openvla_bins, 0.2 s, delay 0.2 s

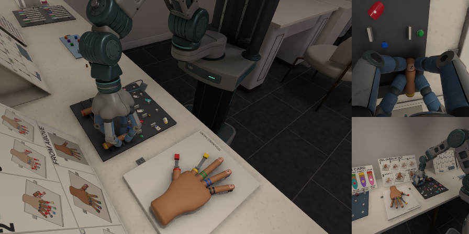R -167 59 600, 1 83 56, -11 56 -82, 24, tips 0 -21 155, 21 0 156, 0 22 157, -22 0 156. Base. Camera 510, 9 -71 -70

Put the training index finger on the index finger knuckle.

130 120 120 128 128 128 15 128 128 128 128 128 128 128 128 128 128 128 128 128 128 128
